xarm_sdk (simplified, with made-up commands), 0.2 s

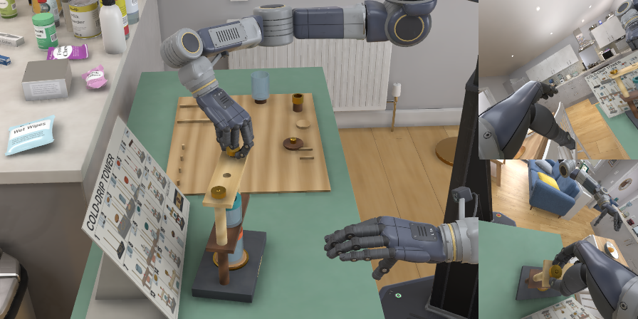R 492 -431 272, -1 -3 -100, 8 100 -3, 24, tips 15 26 124, 24 65 126, 6 65 125, -10 40 66, -22 40 59. L 712 -66 288, 26 -68 -69, -43 56 -71, 96, tips 15 12 123, 21 -106 124, 4 -106 125, -13 -107 122, -28 -104 102. Base. Camera 1501 203 1013, -72 -44 -54, -50 86 -3
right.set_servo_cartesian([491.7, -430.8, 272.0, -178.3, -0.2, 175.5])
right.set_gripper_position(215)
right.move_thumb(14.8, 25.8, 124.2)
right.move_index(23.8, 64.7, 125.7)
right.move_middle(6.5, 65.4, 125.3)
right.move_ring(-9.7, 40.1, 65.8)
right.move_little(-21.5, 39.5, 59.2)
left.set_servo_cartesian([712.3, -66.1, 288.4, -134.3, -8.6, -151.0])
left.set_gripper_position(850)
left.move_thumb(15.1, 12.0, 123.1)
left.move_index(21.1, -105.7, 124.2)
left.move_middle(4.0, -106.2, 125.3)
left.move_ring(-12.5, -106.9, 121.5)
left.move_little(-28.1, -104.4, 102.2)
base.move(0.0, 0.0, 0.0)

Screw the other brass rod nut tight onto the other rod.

right.set_servo_cartesian([491.9, -432.3, 271.9, -177.9, -0.1, 157.0])
right.set_gripper_position(57)
right.move_thumb(17.8, 53.8, 115.2)
right.move_index(21.8, 50.7, 120.7)
right.move_middle(5.5, 54.4, 120.3)
right.move_ring(-9.7, 40.0, 62.9)
right.move_little(-20.5, 39.5, 56.2)
left.set_servo_cartesian([712.0, -66.8, 288.6, -134.3, -8.6, -151.0])
base.move(0.0, -0.1, 0.0)
